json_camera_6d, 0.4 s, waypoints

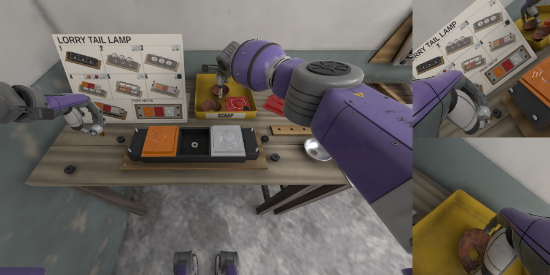R 63 -222 680, 0 58 82, 2 -82 58, 54, tips 15 1 124, 15 94 125, 6 45 62, -11 43 56. L -311 -28 412, 0 58 81, -4 81 -58, 15, tips 15 -33 124, 25 -62 125, 5 -63 125, -10 -43 56. Base. Head 0 54. Camera 436, 0 -58 -81
{"right": {"position": [0.063, -0.222, 0.680], "rotation": [-1.000, -0.022, 0.011, 0.024, -0.815, 0.579], "gripper": 0.054, "thumb": [0.015, 0.001, 0.124], "index": [0.015, 0.094, 0.125], "middle": [0.006, 0.045, 0.062], "ring": [-0.011, 0.043, 0.056]}, "left": {"position": [-0.311, -0.028, 0.412], "rotation": [0.999, 0.030, -0.020, -0.036, 0.811, -0.584], "gripper": 0.015, "thumb": [0.015, -0.033, 0.124], "index": [0.025, -0.062, 0.125], "middle": [0.005, -0.063, 0.125], "ring": [-0.010, -0.043, 0.056]}, "base": [0.000, 0.000, 0.000], "head": [-0.001, 0.948]}

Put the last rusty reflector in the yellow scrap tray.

{"right": {"position": [0.063, -0.222, 0.680], "rotation": [-1.000, -0.021, 0.011, 0.023, -0.815, 0.579], "gripper": 0.052, "thumb": [0.015, 0.000, 0.124], "index": [0.015, 0.095, 0.125], "middle": [0.006, 0.045, 0.062], "ring": [-0.011, 0.043, 0.056]}, "left": {"position": [-0.312, -0.028, 0.413], "rotation": [0.999, 0.030, -0.020, -0.036, 0.811, -0.584], "gripper": 0.001, "thumb": [0.019, -0.064, 0.110], "index": [0.021, -0.043, 0.117], "middle": [0.005, -0.049, 0.118], "ring": [-0.010, -0.043, 0.056]}, "base": [0.000, 0.000, 0.000], "head": [-0.001, 0.946]}
